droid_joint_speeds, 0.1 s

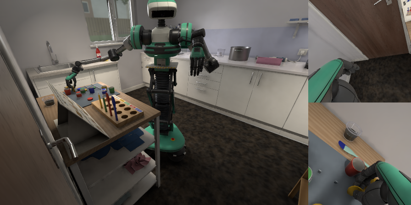R joints -13 56 39 50 69 -50 -30, 276 -788 903, 0 -1 -100, 86 -51 1, 1, tips 15 39 124, 24 55 125, 6 55 125, -10 41 64, -21 39 58. L joints 19 40 0 132 39 -104 27, 420 267 1128, 0 0 -100, -100 0 0, 96, tips 15 12 123, 21 -106 124, 4 -106 125, -13 -107 122, -28 -104 102. Torso joints 376. Base. Camera 1271 239 1347, -86 -22 -46, -23 97 -3

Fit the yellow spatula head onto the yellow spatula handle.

[0.01, 0.00, -0.01, -0.01, 0.00, 0.00, 0.00, 1.00, 0.000, 0.000, 0.000, 0.000, 0.000, 0.000, 0.000, 0.000, 0.000, 0.000, 0.000, -0.013, 0.000, 0.000, 0.000, 0.00, 0.00, 0.00, 0.00, 0.00, 0.00, 0.00, 0.00, 0.000, 0.000, 0.000, 0.000, 0.000, 0.000, 0.000, 0.000, 0.000, 0.000, 0.000, 0.000, 0.000, 0.000, 0.000, 0.000, 0.000, 0.000, 0.00]
